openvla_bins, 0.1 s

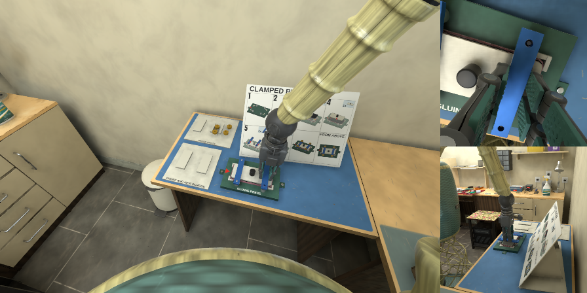R 172 94 692, 0 70 72, 97 19 -18, 21. Base. Head 0 46. Camera 623, 0 -70 -72

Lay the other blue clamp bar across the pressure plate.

128 129 129 128 128 128 27 128 128 128 128 128
